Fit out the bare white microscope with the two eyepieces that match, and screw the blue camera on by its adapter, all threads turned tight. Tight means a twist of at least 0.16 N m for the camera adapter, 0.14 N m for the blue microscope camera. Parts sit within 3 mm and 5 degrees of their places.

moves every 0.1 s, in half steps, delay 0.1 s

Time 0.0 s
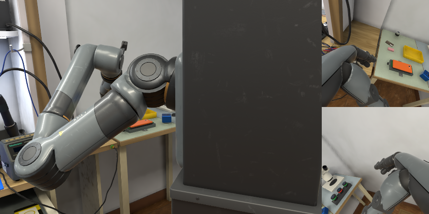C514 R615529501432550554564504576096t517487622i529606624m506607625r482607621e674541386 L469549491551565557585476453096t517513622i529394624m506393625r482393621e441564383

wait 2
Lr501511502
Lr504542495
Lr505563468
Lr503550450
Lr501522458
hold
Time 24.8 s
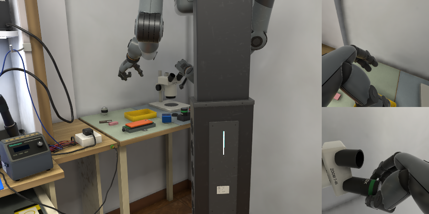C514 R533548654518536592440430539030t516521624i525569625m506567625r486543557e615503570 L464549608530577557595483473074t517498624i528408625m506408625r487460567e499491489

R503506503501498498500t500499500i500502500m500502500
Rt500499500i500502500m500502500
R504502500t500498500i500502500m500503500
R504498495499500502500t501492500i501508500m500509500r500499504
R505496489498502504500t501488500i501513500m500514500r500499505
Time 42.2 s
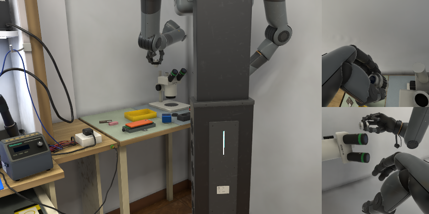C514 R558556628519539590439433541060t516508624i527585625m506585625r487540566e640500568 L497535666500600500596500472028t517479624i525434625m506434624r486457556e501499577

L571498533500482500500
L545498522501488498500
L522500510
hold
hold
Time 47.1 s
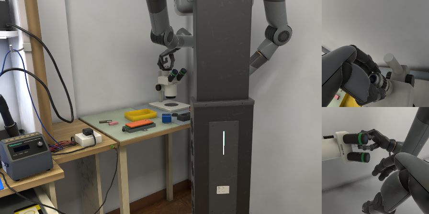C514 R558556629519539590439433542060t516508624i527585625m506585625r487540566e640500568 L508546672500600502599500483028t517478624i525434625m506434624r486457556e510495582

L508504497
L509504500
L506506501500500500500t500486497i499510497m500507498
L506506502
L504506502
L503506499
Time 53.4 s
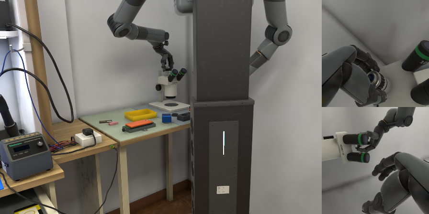C514 R558556628519539590439433541060t516508624i527585625m506585625r487540566e640500568 L509547672500600495450496413042t517483624i526426624m506424624r487459563e462484575

L504502502497396501500
L502502501497396501500r500500501
L501502503496396500500
L501504503496396500500
L503504503496396500500e565506526
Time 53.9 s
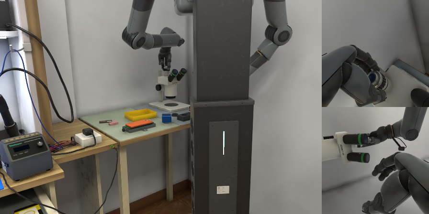C514 R558555628519539590439433541060t516508624i527585625m506585625r487540566e640500568 L509547672506600494549492413040t517482624i526425624m506424624r487459567e486498573

L504504502494396498500
L504504500495398496500e544480545
L504504500497398497500e529466554
L501502503497396497500
L501502503498396495500
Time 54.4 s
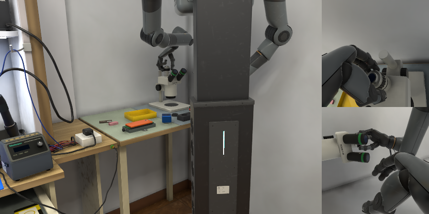C514 R558556628519539590439433541060t516508624i527585625m506585625r487540566e640499568 L509547672512599500599488490040t517482624i526425624m506424624r487459567e503491587

L504504500499412497500
L506502501499434497500
L504502500499462497500
L502502501500486500500
hold
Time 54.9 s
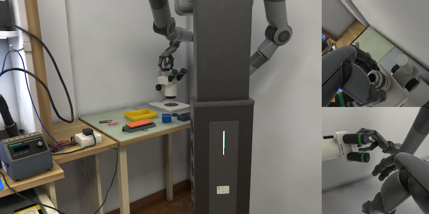C514 R558556628519539590439433541060t516508624i527585625m506585625r487540566e640500568 L510547672512599507586486549041t517482624i526425624m506424624r487459567e513484594

hold
L503504503500500500500
hold
Lt500496500i500503500m500503500
Lt500495500i500504500m500504500
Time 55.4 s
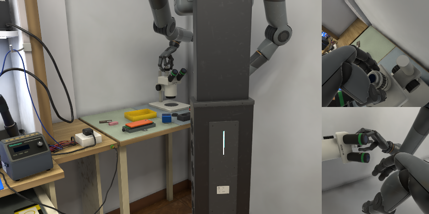C514 R558556628519539590439433541060t516508624i527585625m506585625r487540566e640500568 L509547672512599507586486549040t517482624i526425624m506424624r487459567e513484594

L501502503500502500500t500495500m500504500
Lt500496500i500499500m500504500
L503504503500504500500t500496500m500504500
L504504502500506500500t500499500i500500501m500501500
L502504501500510500500t500494499i500504500m500503499r500500499
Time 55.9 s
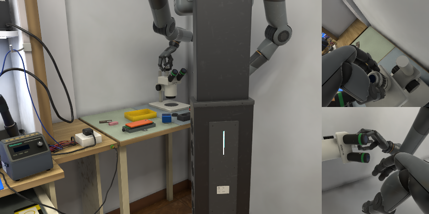C514 R558556628519539590439433541060t516508624i527585625m506585625r487540566e640500568 L509547672512599507587486547032t517476624i526427624m506429625r487459567e513484594

L502504501499518502500t501488497i499507499m500506498r500500497e460520487
L503504503499534502500t501485496i499507498m500507498
L503504503500558500500t500487497r500500497
L501502503500578500500t500489497i500505499r500500497
L501502503499594502500i500506499r500500497
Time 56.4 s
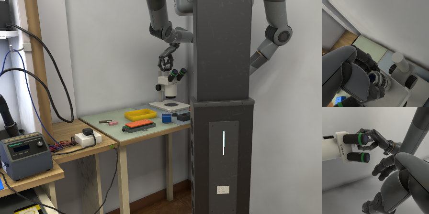C514 R558556628519539590439433541060t516508624i527585625m506585625r487540566e640500568 L509547672513599503597486522029t517475623i526429624m506430624r487459563e507489590

L501504503499602502500t501489498r500500497
L504504502499604502500t501487497r500500497e391518449
L504504502500606500500t501485497i500506499m500507498
L504504502500606500500t501484496i499507499r500499498
L504504502499606502500
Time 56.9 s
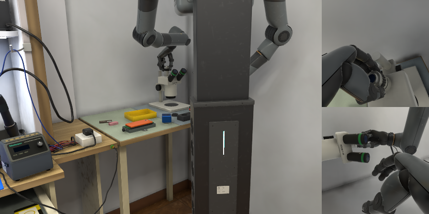C514 R558556628519539590439433541060t516508624i527585625m506585625r487540566e640500568 L509547672509599490569486429028t517475623i526429624m506430624r487459559e483494578

L503504503499606502500t500485496r500499499e404470474
L503506503500606500500m500508497r500499499
L504506502498606499500
L504506502498604499500
L504508502498604499500
